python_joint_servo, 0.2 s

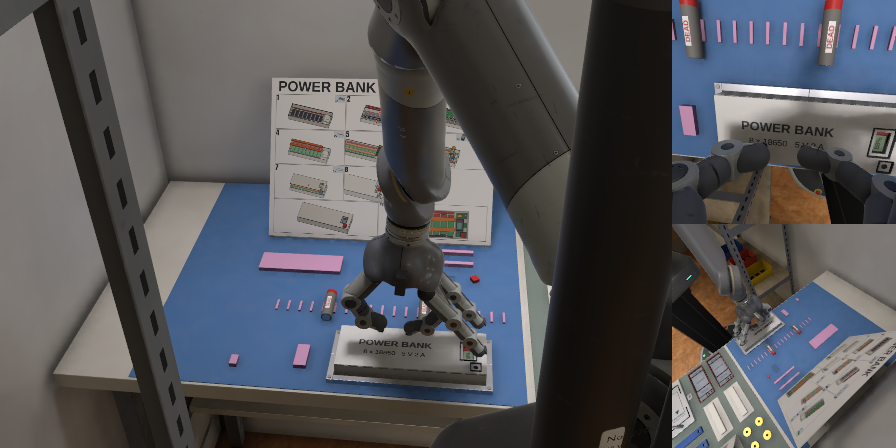R joints -31 36 -26 122 36 34 73, 512 90 69, 3 9 -100, -37 -92 -10, 24, tips 0 -25 158, 30 123 159, 0 23 161, -30 123 158. Torso joints 819. Base. Camera -308 340 860, 80 -17 -57, -24 -97 -5
arm.servo_j([-0.547, 0.635, -0.461, 2.126, 0.627, 0.593, 1.276])
arm.gripper.move(0.024)
arm.move_thumb(0.000, -0.025, 0.158)
arm.move_index(0.030, 0.123, 0.159)
arm.move_middle(0.000, 0.023, 0.161)
arm.move_ring(-0.030, 0.123, 0.158)
torso.move(0.819)
base.move(0.000, 0.000, 0.000)

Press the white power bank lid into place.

arm.servo_j([-0.564, 0.636, -0.451, 2.106, 0.636, 0.600, 1.295])
arm.gripper.move(0.025)
arm.move_index(0.030, 0.124, 0.158)
arm.move_middle(0.000, 0.023, 0.160)
arm.move_ring(-0.030, 0.124, 0.157)
